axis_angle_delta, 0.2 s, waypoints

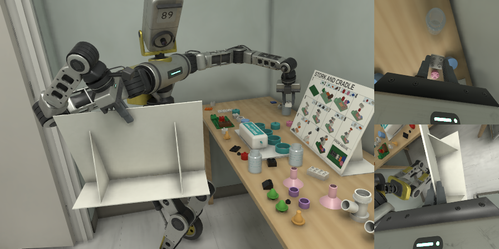R 219 -441 301, 12 45 -88, 50 -79 -34, 3. L 506 434 102, 0 28 -96, 100 7 1, 30. Base. Camera 753 -1004 552, -48 80 -36, 87 49 -9

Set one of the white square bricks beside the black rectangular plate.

right position: 0.0 0.0 0.1; rotation: 0.91 -0.24 -0.33 0.2; gripper: 0.0
left position: -2.3 -5.6 1.7; rotation: 0.00 0.05 -1.00 13.0; gripper: 0.0
base: 0.0 0.0 0.0
